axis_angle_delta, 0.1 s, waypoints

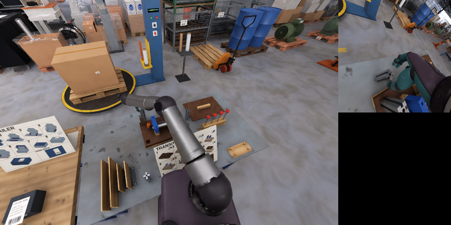R 685 348 962, 0 0 -100, 86 -50 0, 53, tips 15 13 124, 24 81 125, 6 81 125, -10 40 66, -21 39 59. Base. Camera 20 152 1701, 63 -4 -77, -6 -100 0

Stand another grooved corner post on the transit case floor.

position: 0.0 0.0 -0.3; rotation: -0.11 -0.75 -0.65 0.2; gripper: 5.4; thumb: 0.0 0.0 0.0; index: 0.0 0.1 0.0; middle: 0.0 0.1 0.0; ring: 0.0 0.0 0.0; little: 0.0 0.0 0.0
base: 0.0 0.0 0.0
